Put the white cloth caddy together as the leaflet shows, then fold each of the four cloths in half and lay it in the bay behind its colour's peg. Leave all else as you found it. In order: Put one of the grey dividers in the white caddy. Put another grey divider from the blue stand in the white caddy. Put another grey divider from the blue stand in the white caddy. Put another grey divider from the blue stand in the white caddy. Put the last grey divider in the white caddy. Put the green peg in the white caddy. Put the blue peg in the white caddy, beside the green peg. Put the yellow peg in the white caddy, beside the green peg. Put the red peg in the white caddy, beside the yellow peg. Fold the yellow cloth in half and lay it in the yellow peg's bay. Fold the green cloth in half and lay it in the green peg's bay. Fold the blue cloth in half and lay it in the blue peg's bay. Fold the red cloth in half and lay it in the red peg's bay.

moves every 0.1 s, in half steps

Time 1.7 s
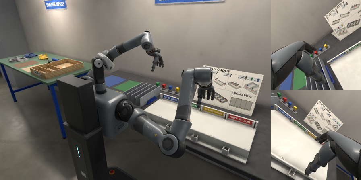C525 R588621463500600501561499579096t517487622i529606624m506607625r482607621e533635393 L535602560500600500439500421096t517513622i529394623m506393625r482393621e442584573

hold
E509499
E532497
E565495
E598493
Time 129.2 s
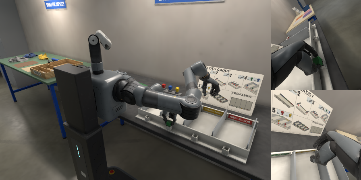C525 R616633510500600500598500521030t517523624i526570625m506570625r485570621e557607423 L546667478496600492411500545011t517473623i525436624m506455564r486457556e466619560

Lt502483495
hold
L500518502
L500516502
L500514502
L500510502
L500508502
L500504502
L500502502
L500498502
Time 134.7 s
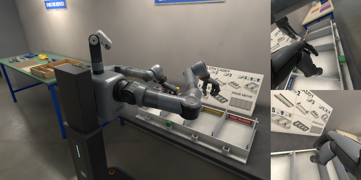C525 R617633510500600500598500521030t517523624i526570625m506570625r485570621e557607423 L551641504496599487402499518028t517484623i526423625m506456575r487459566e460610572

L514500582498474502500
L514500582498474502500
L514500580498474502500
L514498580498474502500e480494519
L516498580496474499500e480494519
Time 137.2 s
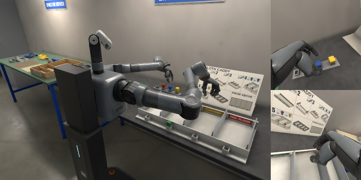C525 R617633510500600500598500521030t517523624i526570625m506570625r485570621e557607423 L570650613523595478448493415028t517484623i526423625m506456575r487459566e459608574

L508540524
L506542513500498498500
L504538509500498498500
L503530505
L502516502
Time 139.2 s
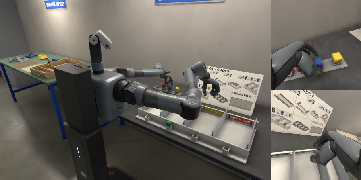C525 R617633510500600500598500521030t517523624i526570625m506570625r485570621e557607423 L571666618525595480451494413028t517484623i526423625m506456575r487459566e467612563

L500508500
hold
hold
hold
Lt500495500i500505500
hold
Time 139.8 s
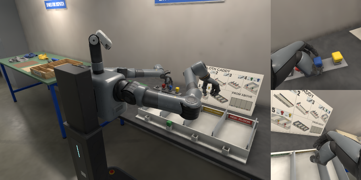C525 R617633510500600500598500521030t517523624i526570625m506570625r485570621e557607423 L571668618525595480451495413027t517483623i526424625m506456575r487459566e468612561

Lt500495500i500505500
Lt500496500i500504500
Lt500497500i500504500
Lt500497500i500504500
Lt500497500i500504500
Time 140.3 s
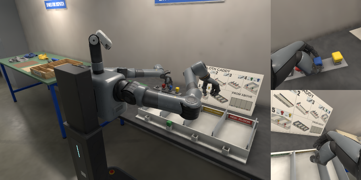C525 R617633510500600500598500521030t517523624i526570625m506570625r485570621e557607423 L571668618525595480451495413017t517477623i525432625m506456575r487459566e468612561

Lt500496500i500504500
Lt500496500i500504500
Lt499500500i500501500
Lt500494499i499507498m500500499r500500499
Lt501486496i499513495m500500497r500500497
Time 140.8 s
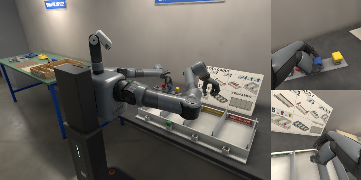C525 R617633510500600500598500521030t517523624i526570625m506570625r485570621e557607423 L571667618525595480451495413013t516475624i525435625m506456575r487459566e468612561

Lt502482495i498517494
Lm500500497r500500497
Lt504482495i499517494m500500497r500500497
Lm500500497r500500497
Lm500500497r500500497
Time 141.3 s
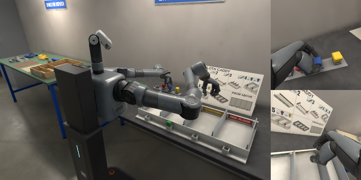C525 R617633510500600500598500521030t517523624i526570625m506570625r485570621e557607423 L571668618525595480451495413011t515473623i525436624m506456570r487459561e468612561

hold
Lm500500497r500499497
hold
Lm500500497r500499498
hold
hold
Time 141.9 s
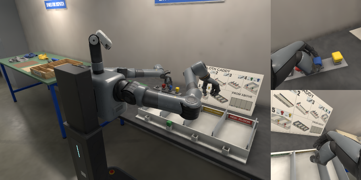C525 R617633510500600500598500521030t517523624i526570625m506570625r485570621e557607423 L571668618525595480451495413011t516473623i525436624m506456564r487458557e468612561

hold
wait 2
L500486500e493494517
L500472500e481490535
L498462502e479488539
L498456500e483484529
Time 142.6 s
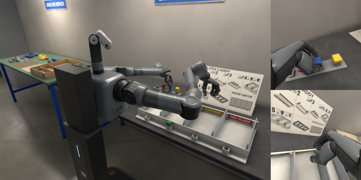C525 R617634510500600500598500521030t517523624i526570625m506570625r485570621e557607423 L571663618525595480451494413011t516473623i525436624m506456564r487458557e464610567

L500446498t505483495m500499499r500499499e486478524
L499440496500502500500
L488444486500508502500
L480452476498512500500
L470468464498518500500
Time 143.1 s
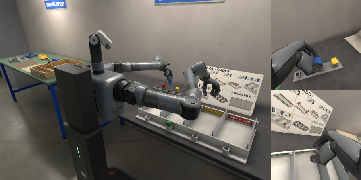C525 R617634510500600500598500521030t517523624i526570625m506570625r485570621e557607423 L569648615524595479447495415012t517473623i525436624m506455563r486457556e457605577

L462480453498524500500
L459486444500528500500
L460488442500528500500
L460490442498528502500
L459490444498530502500
